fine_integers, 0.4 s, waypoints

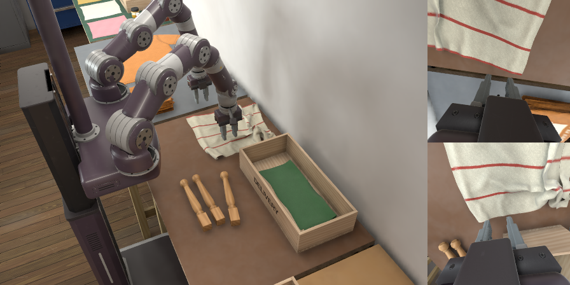R 450 45 893, 0 0 -100, 100 0 0, 35. L 439 325 891, 0 0 -100, -100 1 0, 34. Base. Camera -5 -1073 1923, 25 71 -66, 92 -38 -6
45012,4513,89293,22232,22172,79,3539,43912,32538,89065,-22075,22343,-10,3420,0,0,0

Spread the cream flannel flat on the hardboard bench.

45229,4557,89180,22231,22170,76,3539,44121,32601,88957,-22108,22341,0,3420,-1392,-281,-29
